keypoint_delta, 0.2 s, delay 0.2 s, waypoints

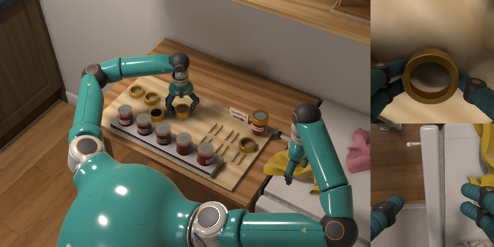R 278 1170 886, 0 100 0, 56 0 83, 63, tips 0 -41 146, 12 40 146, -12 40 147. L -64 1341 1323, 0 100 0, 100 -1 2, 50, tips 0 33 145, 12 -34 147, -12 -34 147. Base. Camera 1383, -3 73 68, 100 4 0

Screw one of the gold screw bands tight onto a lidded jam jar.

R501500499496500498501500506t500500500i500500500m500500500 L518445447477500526523500470t500467487i500529492m500528492 B499500500
